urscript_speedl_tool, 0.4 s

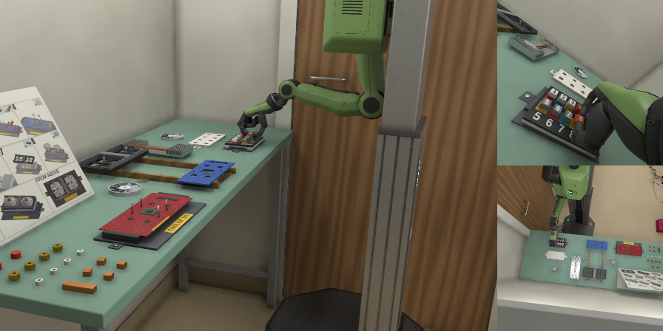R 17 421 1817, -16 99 6, -93 -17 34, 5, tips 18 32 107, 19 59 108, 7 45 63, -10 43 55. Base. Camera 454, 1 28 96, 100 -3 0

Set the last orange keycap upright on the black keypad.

speedl(in_tool([0.000, 0.000, 0.010, 0.00, 0.00, 0.00]), a=5)
rq_move(255)
set_thumb([0.000, 0.000, 0.000])
set_index([0.000, 0.000, 0.000])
set_middle([0.000, 0.000, 0.000])
set_ring([0.000, 0.000, 0.000])
set_base([0.000, 0.000, 0.000])
